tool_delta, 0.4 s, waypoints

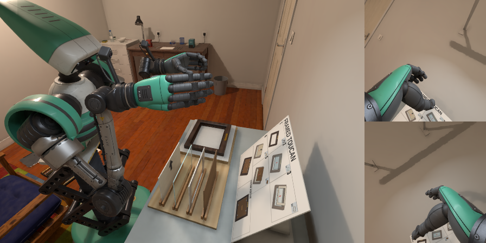R 16 175 436, 84 13 53, 54 -35 -77, 96, tips 15 -12 123, 21 106 124, 4 106 125, -13 107 122, -28 104 102. L 45 222 685, 67 13 -73, -72 30 -62, 60, tips 15 -9 124, 21 -84 126, 4 -85 125, -12 -85 122, -27 -91 108. Base. Camera 1463, -2 56 83, 100 4 0

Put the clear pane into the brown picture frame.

R498505499500501500500 L491573543474483515468t500483500i500518500m500518500r500517500l500523501
